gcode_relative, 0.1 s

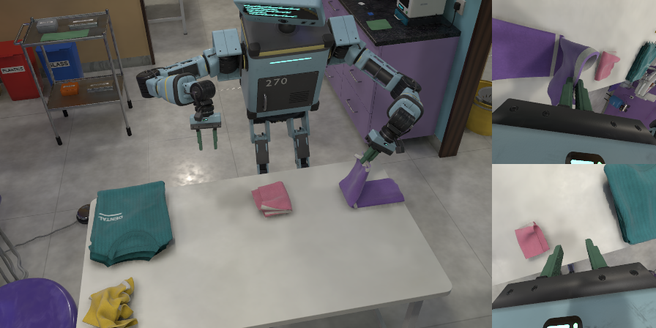R 437 -385 1070, 37 -4 -93, -11 -99 0, 44. L 543 194 975, 2 -58 -81, -5 -81 58, 7. Base. Camera 1839 -432 2172, -75 10 -65, 17 98 -5

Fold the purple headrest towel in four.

T2 G91 G1 X-0.2 Y5.3 Z-0.6 A-0.9 B0.0 C0.0 S4.1
